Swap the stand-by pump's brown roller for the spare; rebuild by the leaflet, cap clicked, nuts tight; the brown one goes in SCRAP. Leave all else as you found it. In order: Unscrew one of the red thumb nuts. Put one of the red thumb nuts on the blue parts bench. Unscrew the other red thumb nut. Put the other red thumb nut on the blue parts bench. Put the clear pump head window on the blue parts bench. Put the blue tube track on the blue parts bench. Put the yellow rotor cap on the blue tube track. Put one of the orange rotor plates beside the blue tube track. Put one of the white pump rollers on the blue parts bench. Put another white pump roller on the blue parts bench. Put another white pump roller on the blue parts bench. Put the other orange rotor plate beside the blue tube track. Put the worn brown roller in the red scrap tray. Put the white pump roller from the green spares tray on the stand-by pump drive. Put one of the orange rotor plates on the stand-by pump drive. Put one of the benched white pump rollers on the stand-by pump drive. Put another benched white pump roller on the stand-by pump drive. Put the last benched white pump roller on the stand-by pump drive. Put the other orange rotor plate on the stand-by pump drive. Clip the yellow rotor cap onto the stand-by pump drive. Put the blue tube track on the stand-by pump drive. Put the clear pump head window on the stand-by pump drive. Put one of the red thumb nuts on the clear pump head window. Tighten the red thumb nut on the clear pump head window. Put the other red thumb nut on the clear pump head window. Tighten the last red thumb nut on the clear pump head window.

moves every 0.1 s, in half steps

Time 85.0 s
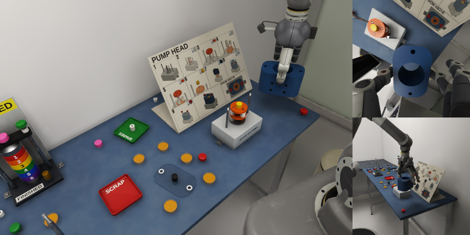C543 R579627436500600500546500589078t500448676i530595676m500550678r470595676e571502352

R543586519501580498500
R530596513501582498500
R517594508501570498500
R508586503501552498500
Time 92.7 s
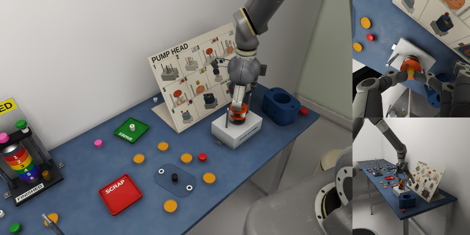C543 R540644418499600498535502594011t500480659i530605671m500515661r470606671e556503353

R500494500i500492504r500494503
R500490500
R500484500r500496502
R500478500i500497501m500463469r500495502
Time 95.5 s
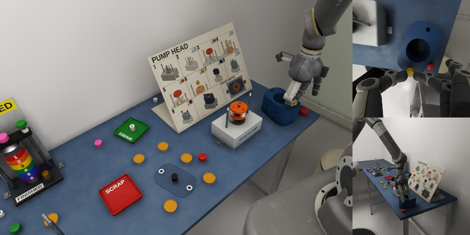C543 R591652427499600498571502570011t500480659i530594677m500514661r470594676e575511363

hold
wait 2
R500506500t500516490i500504498m500477484r500504499
R499514502t500523484m500467473r500504498
R499516502t500525482i500502499m500464470r500501499
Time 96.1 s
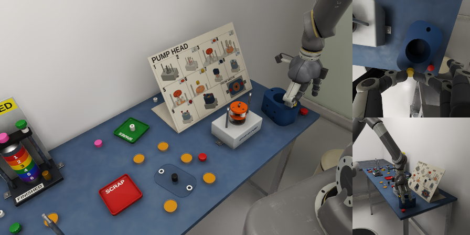C543 R591653428499600499571502570011t500480660i530597675m500514661r470597675e575511363

R500514500t500526482i500499500m500463470r500499501
R501508498t500527481r500498501
R500504500t500521486m500471480
R500504500t500508496i500501500m500489495r500500499
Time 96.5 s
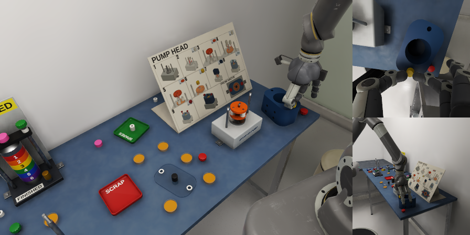C543 R591655428499600499571502570011t500479660i530596676m500513660r470595676e575512364

Rt500499499m500501500
Rt500498499m500502500
Rt500496500m500504500r500501500
Rt500495500m500505500
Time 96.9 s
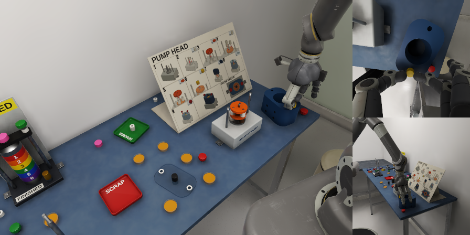C543 R591655428499600498571502570014t500478660i530597676m500515661r470597675e575513365

Rt500494499i500513492m500510499r500514493
Rt500496499i500520488r500520488
Rt500499499i500521486m500505500r500519488
Ri500515489r500514490
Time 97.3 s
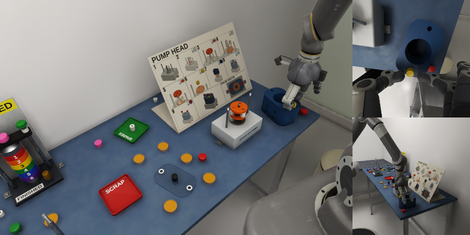C543 R591655428499600499571502570028t500473658i530617663m500524660r470617663e575513364

R500496500i500509493r500509493
R500480500r500506495
R500462500i500502498
R500458500
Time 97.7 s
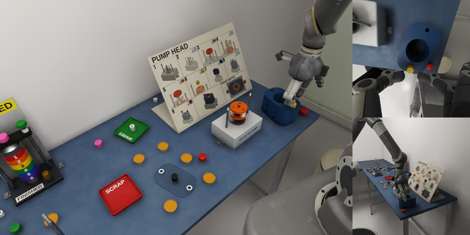C543 R591650428499600499571502570028t500473658i530622659m500524660r470624658e575510362

R500466500i500502498
R500482500i500504496
R500494500
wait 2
Rt500498502m500502502
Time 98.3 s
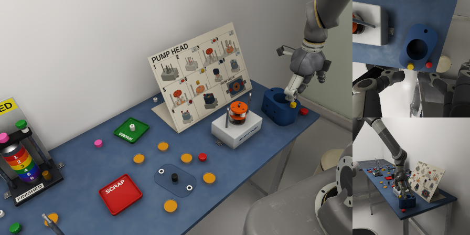C543 R591646428499600499571502570028t500473658i530622659m500524660r470624657e574508360

Rt500484513m500516512
Rt500463520m500540519
Rt500447516m500551515
Rt500450505m500543505
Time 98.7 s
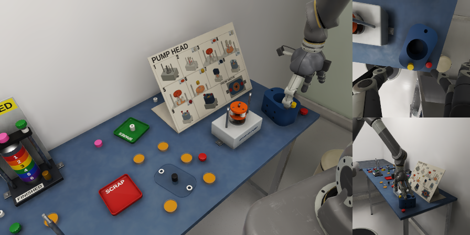C543 R591646428499600499571502570115t500432679i530622659m500570680r470624657e574508360

Rm500529498
Rt500483497
hold
Rt500498499
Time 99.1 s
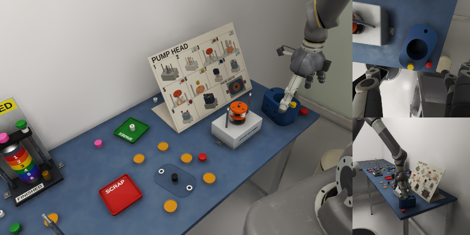C543 R591646428499600499571502570152t500407676i530622659m500590678r470624657e574508360

R496494499500498500500t500508499i500503497m500491500
R485484496500494500500t500512499m500488500e501490486
R474476495501488498500t500510499m500488500
R468474493501480498500t500509499i500503497m500489499
